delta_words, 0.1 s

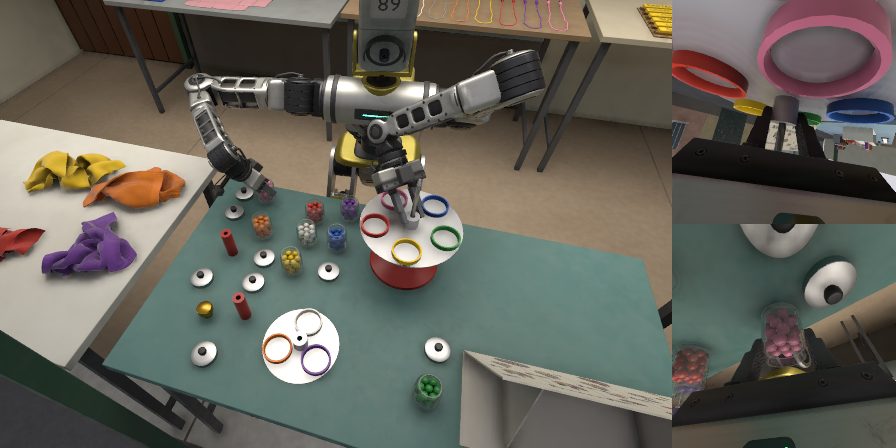R -228 784 820, 33 87 38, -74 -1 67, 55. L 166 653 581, 31 64 -70, 91 0 41, 33. Base. Camera 832, -1 76 65, 100 2 0

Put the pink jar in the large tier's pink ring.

R down 1 away 1 tipaway 0 close 4 L right 1 down 49 tipaway 0 close 8 B500500500
